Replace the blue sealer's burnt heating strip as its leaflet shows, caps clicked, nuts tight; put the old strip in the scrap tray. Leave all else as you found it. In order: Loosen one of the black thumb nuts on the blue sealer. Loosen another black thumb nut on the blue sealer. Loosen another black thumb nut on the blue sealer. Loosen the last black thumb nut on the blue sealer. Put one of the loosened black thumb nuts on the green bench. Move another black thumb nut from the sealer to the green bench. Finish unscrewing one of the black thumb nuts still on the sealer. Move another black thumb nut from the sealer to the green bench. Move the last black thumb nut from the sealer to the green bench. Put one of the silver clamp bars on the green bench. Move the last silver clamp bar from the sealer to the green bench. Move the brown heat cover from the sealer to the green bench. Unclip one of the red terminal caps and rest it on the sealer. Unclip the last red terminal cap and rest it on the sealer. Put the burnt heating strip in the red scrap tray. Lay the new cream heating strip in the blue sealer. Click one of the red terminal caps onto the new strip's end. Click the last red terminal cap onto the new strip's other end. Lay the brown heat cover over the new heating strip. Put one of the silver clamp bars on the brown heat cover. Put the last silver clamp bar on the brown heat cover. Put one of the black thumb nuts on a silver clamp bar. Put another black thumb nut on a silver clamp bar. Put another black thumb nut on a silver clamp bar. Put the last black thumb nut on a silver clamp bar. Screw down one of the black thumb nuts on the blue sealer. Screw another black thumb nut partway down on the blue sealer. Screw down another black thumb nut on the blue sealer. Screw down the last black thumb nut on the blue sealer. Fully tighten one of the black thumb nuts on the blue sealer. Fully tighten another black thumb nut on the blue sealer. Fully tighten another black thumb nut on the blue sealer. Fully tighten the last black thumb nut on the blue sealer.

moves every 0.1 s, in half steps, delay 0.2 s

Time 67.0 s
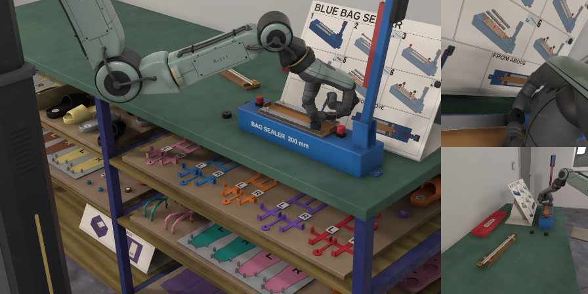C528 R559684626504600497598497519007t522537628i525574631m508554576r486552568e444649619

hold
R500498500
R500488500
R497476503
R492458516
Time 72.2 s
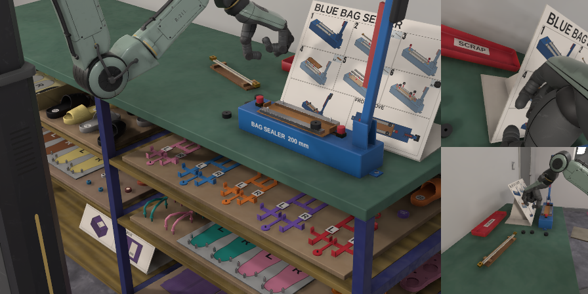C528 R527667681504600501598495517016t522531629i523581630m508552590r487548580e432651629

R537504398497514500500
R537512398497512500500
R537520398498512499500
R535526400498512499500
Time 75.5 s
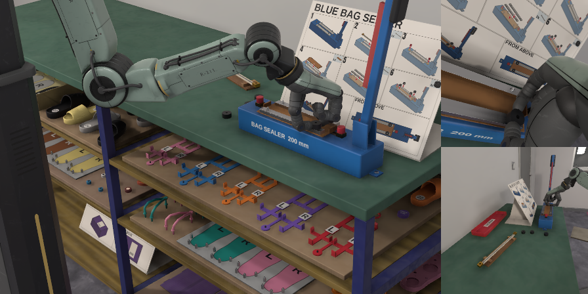C528 R550685618505600499591496542007t522536629i524573631m508552581r487548572e439650616

R502498501497428500500
R502498501496420502500m500502499r499501498
R503498500496424502500
R502496501496442502500
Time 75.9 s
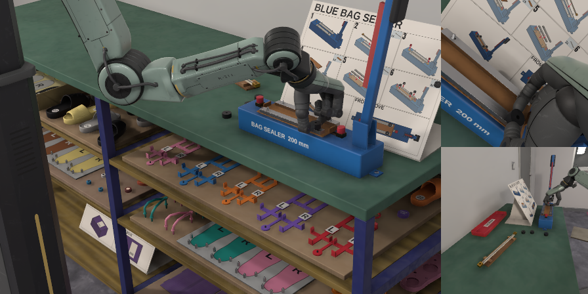C528 R550685618505600499563497578007t522536629i524573631m508552577r487549569e450646612

R500496503497458503500m500500499r500502499
R500496503499464502500
R499498502499470502500
R500498500499484502500
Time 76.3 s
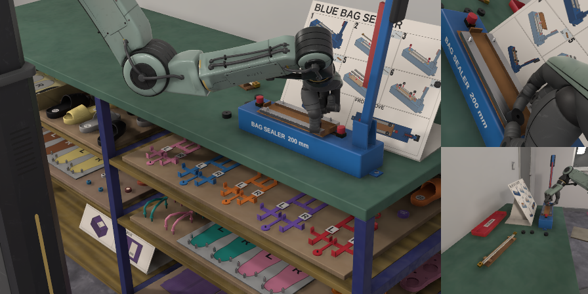C528 R550684618505600499520499598008t522537628i524573631m508554576r486551568e463640608

hold
hold
R500490500
R496476502
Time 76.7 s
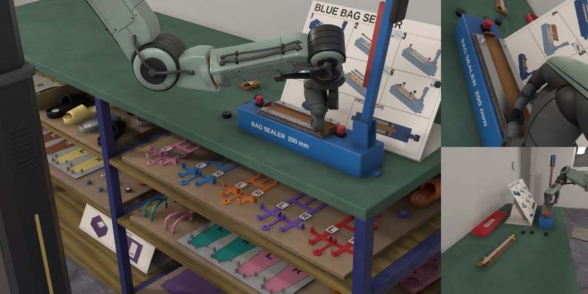C528 R550684618505600500506500600008t522537628i524573631m508554575r486552567e468638608

R483462515
R464456528502500501500
R442466546
R425484560502500504500
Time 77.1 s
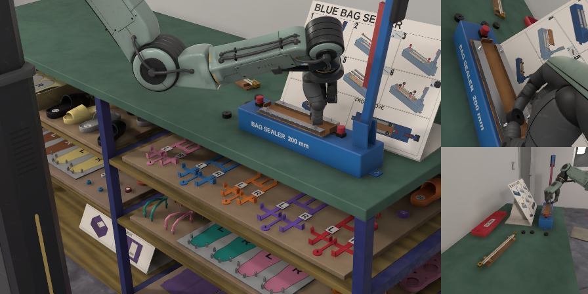C528 R548679620505600500507500600008t522537628i524573631m508554575r486552567e467638608

R419500568
R418512570503500503500
R417518567
R419522565503502503500
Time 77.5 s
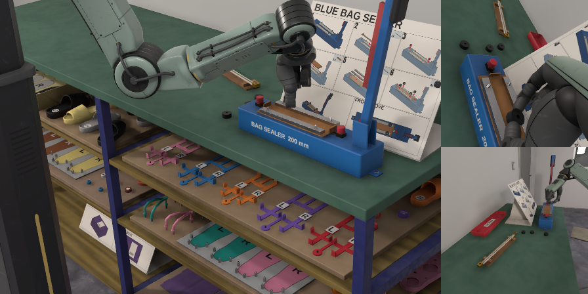C528 R533674632504600500507500600008t522537628i524573631m508554575r486552567e454645614

R420528564503502503500
R421532562503500503500
R424536562503500503500
R424542562503500503500
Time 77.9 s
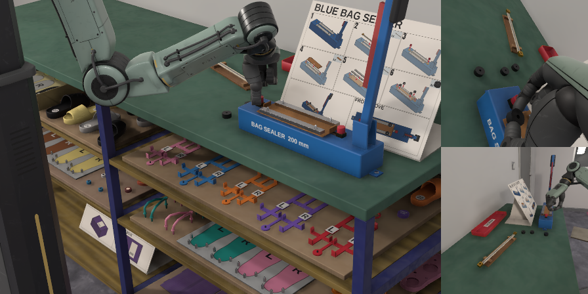C528 R515679647503600502508498600008t522537628i524573631m508554575r486552567e435650619

R426550559503500503500
R433556554503500503500
R452560540504500501500
R467562528504500501500
